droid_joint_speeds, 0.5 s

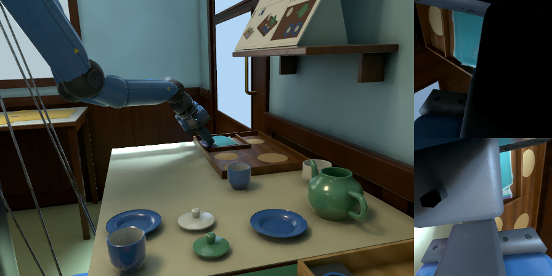R joints -41 24 61 -16 -53 -47, 576 144 801, 55 18 -82, 83 1 56, 3. L joints 3 3 91 2 -60 -94, 577 239 802, 56 0 -83, -83 0 -56, 3. Torso joints 701. Base. Camera 334 -937 1088, 20 95 -24, 98 -22 -3

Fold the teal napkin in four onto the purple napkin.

[0.00, 0.00, 0.00, 0.00, 0.00, 0.00, 0.81, 0.00, 0.00, 0.00, 0.00, -0.01, 0.00, 0.81, 0.000, 0.000, 0.000, 0.000]
